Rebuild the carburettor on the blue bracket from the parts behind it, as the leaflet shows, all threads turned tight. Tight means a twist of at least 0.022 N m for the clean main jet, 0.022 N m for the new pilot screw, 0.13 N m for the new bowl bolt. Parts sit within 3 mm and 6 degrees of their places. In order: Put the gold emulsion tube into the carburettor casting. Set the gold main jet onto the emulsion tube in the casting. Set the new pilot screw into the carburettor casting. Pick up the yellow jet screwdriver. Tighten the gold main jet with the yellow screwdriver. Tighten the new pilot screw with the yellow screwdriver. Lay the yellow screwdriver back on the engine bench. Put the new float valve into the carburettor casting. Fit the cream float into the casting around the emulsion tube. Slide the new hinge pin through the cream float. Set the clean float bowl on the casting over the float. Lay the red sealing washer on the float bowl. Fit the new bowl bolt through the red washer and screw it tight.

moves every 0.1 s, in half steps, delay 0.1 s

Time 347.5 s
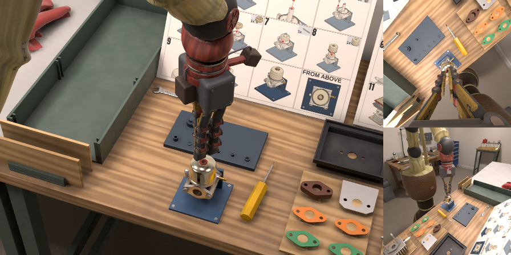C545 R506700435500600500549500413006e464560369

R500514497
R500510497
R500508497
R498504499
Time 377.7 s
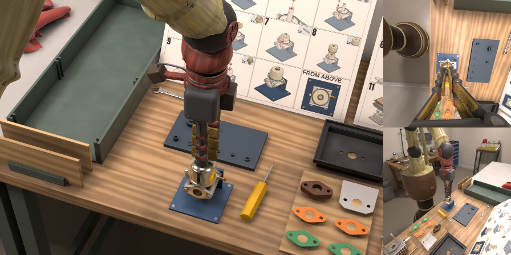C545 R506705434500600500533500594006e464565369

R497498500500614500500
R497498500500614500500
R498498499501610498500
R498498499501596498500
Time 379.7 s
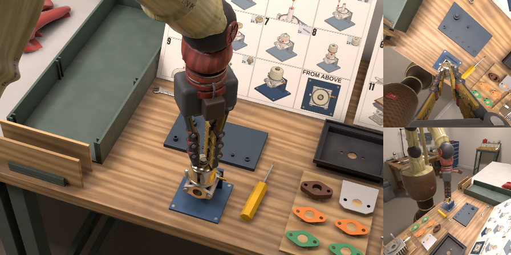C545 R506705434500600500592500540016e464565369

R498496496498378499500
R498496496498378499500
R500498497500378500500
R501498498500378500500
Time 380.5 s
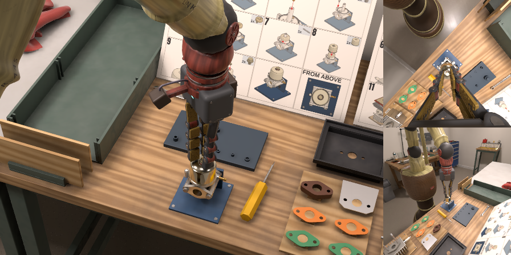C545 R506705434500600500446500584016e464565369

R498496499500378500500
R500496500500376500500
R500498500498376499500
R498498499498378499500
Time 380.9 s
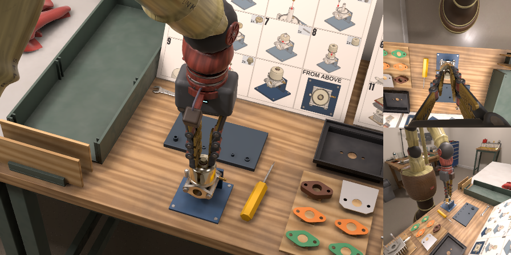C545 R506705434500600501401500514016e464565369

R498496499498378499500
R498496499500378500500
R498496499500378500500
R498498499500378500500
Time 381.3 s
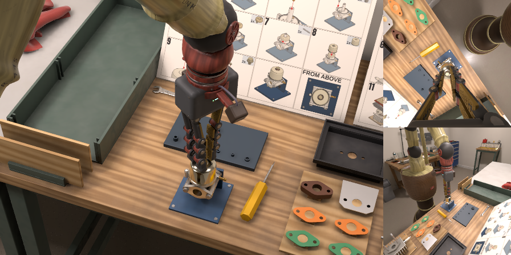C545 R506705434500600500425500434016e464565369

R498496499498376499500
R498496499498376499500
R496496499498380499500
R496498499500394500500
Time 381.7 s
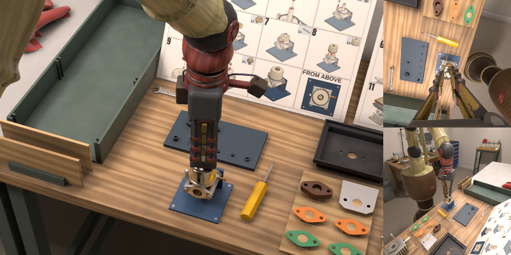C545 R506705435500600500501500400016e464565369

R497498497500414500500
R500496497500450500500
hold
R498496499500498500500
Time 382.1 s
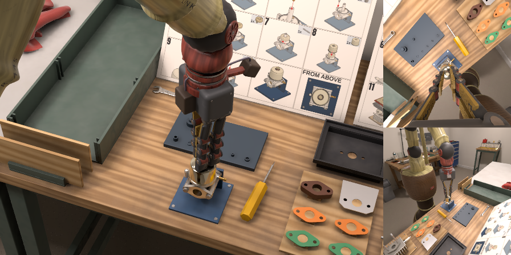C545 R506705434500600500549500413016e464565369

hold
hold
hold
R498498499500500500484
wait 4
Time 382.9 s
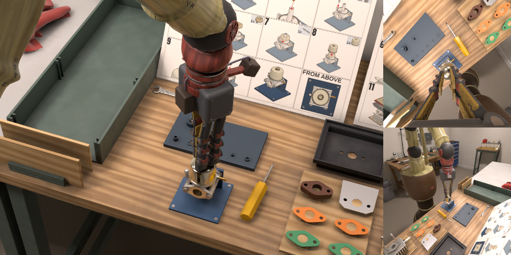C545 R506705435500600500549500413016e464565369

hold
hold
R498496499
hold
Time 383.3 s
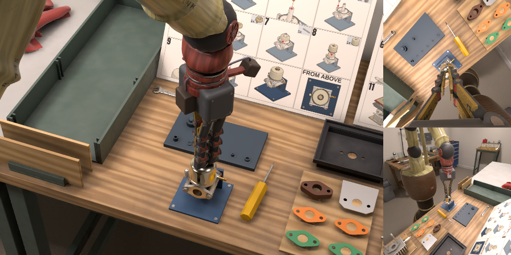C545 R506705434500600500549500413007e464565369

hold
R498496499500504500500
R498496499500524500500
R498496499500548500500
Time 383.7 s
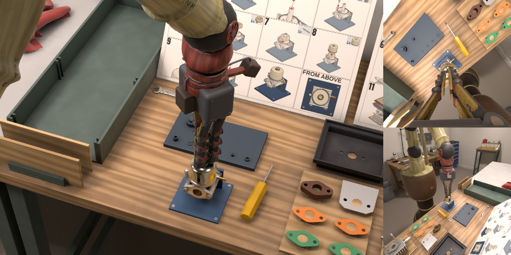C545 R506705435500600500547500412006e464565369

R498496499503574500500
R498496499503590500500
R498496499500600500500
R498496499500602500500
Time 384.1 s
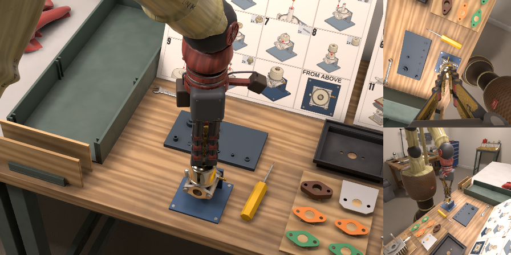C545 R506705435500600500496500400006e464565369

R500496497500602500500
R500496497502602501500
R500496497502602501500
R500496497501602498500
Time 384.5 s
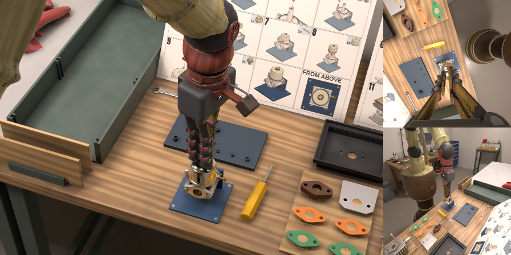C545 R506705434500600500431500428006e464565369

R497496497500604500500
R497496497500604500500
R497496497502602501500
R497496497503600500500
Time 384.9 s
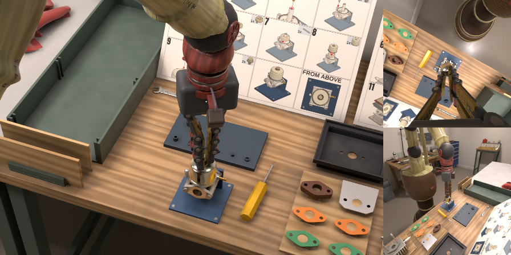C545 R506705434500600500400500492006e464565369

R497496497501590498500
R497496497500576500500
R498496499502560501500
R498496499502548501500
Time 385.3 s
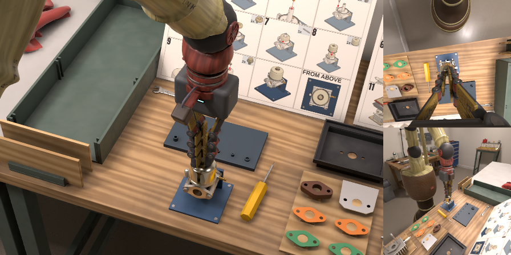C545 R506705434500600500413500549006e464565369

R498496499500542500500
R498496499500542500500
R498496499500542500500
R498496499501540498500
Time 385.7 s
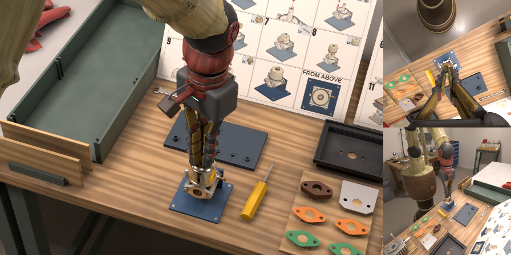C545 R506705434500600500432500574006e464565369

R498496499501540498500
R498496499503540500500
R498496499502542501500
R498496499500540500500
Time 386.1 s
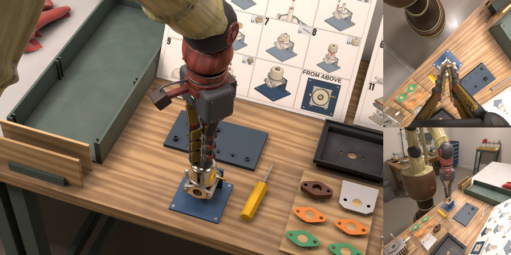C545 R506706434500600500456500590006e464565369

R498496499500534500500
R498496499500526500500
R498496499501522498500
R498496499501522498500
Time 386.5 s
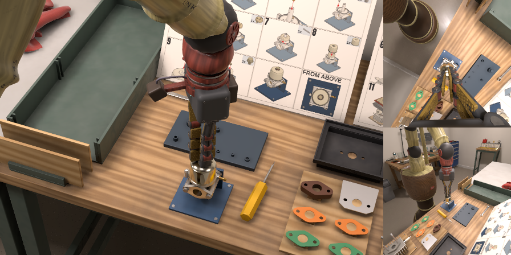C545 R506706434500600499477500597006e464565369

R498496499501522498500
R498496499500522500500
R498496499500522500500
R498496499500522500500
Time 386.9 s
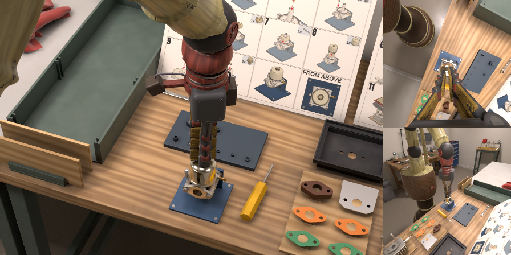C545 R506706434500600499493501600006e464565369

R498496499502522501500
R498496499502522501500
R498496499501522498500
R498496499501522498500
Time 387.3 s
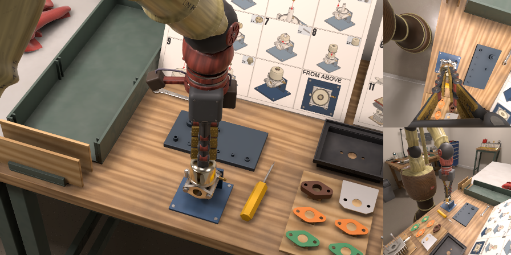C545 R506706434500600500508500600006e464565369

R498496499500518500500
R498496499500512500500
R498496499500508500500
R498496499500508500500
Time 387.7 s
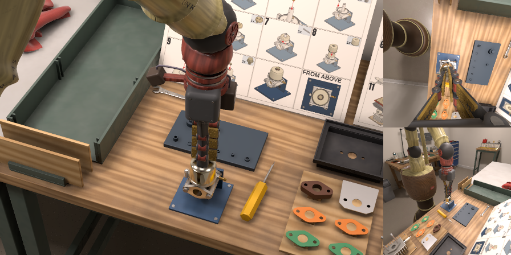C545 R506706434500600500519500598006e464565369

R498496499500508500500
R498496499500508500500
R498496499500508500500
R498496499502508501500
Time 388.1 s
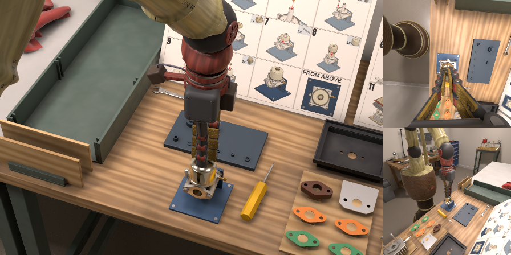C545 R506706434500600499524501597006e464565369

R498496499503508500500
R498496499501508498500
R498496499500508500500
R498496499500508500500
